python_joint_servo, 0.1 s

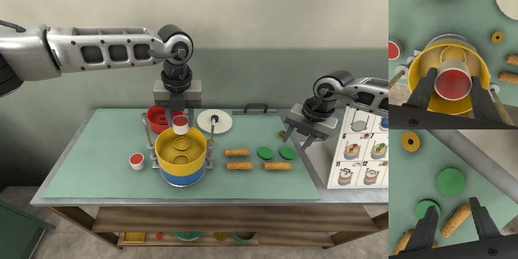R joints 79 58 -92 91 -96 78 -106, 469 -325 96, 1 0 -100, -64 -76 0, 45. L joints 95 18 -98 85 -85 84 67, 471 39 185, 0 0 -100, 0 -100 0, 46. Torso joints 464. Base. Head 0 46. Camera 120 0 518, 69 0 -72, 0 -100 0
right.servo_j([1.380, 1.008, -1.612, 1.582, -1.682, 1.367, -1.854])
right.gripper.move(0.045)
left.servo_j([1.659, 0.309, -1.706, 1.482, -1.477, 1.471, 1.162])
left.gripper.move(0.046)
torso.move(0.464)
base.move(0.000, 0.000, 0.000)
head.move(-0.001, 0.803)

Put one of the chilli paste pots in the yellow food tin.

left.servo_j([1.607, 0.304, -1.738, 1.479, -1.526, 1.418, 1.168])
left.gripper.move(0.043)
base.move(0.000, 0.000, -0.001)
